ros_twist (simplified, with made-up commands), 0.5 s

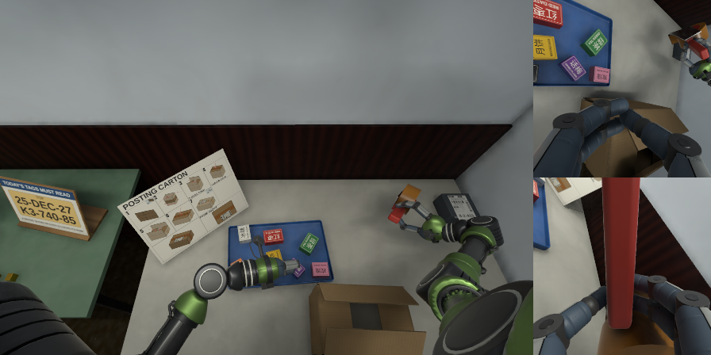R 523 -467 221, 69 70 -17, 44 -23 87, 16, tips 0 -19 146, 12 15 147, -12 13 145. L 303 -69 306, 28 -62 -74, 2 -76 64, 0, tips 0 6 144, 12 -2 146, -12 -4 146. Base. Head 0 55. Camera 105 -3 1019, 57 0 -82, 0 -100 0

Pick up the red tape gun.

right_twist: {linear: {x: 0.116, y: -0.006, z: 0.010}, angular: {x: 0.50, y: 0.31, z: -0.90}}
right_gripper: {position: 0.001}
right_thumb: {thumb_x: 0.000, thumb_y: 0.000, thumb_z: 0.000}
right_index: {index_x: 0.000, index_y: 0.000, index_z: 0.000}
right_middle: {middle_x: 0.000, middle_y: 0.000, middle_z: 0.000}
left_twist: {linear: {x: 0.000, y: 0.000, z: 0.000}, angular: {x: 0.00, y: 0.00, z: 0.00}}
left_gripper: {position: 0.000}
left_thumb: {thumb_x: 0.000, thumb_y: 0.000, thumb_z: 0.000}
left_index: {index_x: 0.000, index_y: 0.000, index_z: 0.000}
left_middle: {middle_x: 0.000, middle_y: 0.000, middle_z: 0.000}
cmd_vel: {linear: {x: 0.000, y: 0.000}, angular: {z: 0.000}}
head: {pan: 0.00, tilt: 0.00}
